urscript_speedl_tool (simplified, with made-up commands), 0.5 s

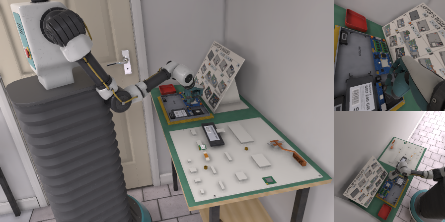R 87 593 1229, 3 100 4, 47 -5 88, 7, tips 18 30 106, 18 61 108, 6 43 68, -10 41 61, -22 40 55. Base. Camera 642, -3 46 89, 100 7 0

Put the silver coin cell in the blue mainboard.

speedl(in_tool([0.103, 0.118, 0.021, 0.02, 0.04, -0.85]), a=5)
rq_move(242)
set_thumb([0.000, 0.000, 0.000])
set_index([0.000, 0.000, 0.000])
set_middle([0.000, 0.000, 0.000])
set_ring([0.000, 0.000, 0.000])
set_little([0.000, 0.000, 0.000])
set_base([0.000, 0.000, 0.000])
